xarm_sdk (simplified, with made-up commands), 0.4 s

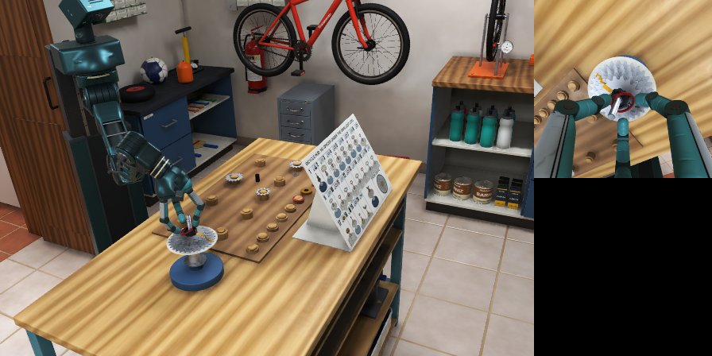R 673 6 170, 9 11 -99, -64 -76 -14, 40, tips 0 -28 152, 25 14 153, -25 14 153. Base. Camera 1764 -381 849, -77 46 -45, 54 84 -7
arm.set_servo_cartesian([673.0, 5.6, 169.6, -172.0, 0.1, -40.0])
arm.set_gripper_position(230)
arm.move_thumb(0.0, -28.1, 152.2)
arm.move_index(24.7, 14.3, 152.5)
arm.move_middle(-24.5, 14.2, 152.5)
base.move(0.0, 0.0, 0.0)

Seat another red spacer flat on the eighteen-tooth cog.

arm.set_servo_cartesian([671.8, 5.1, 164.5, -172.1, 0.2, -39.9])
arm.set_gripper_position(232)
arm.move_index(24.6, 14.2, 152.6)
arm.move_middle(-24.9, 14.4, 152.5)
base.move(-0.2, 0.0, 0.0)
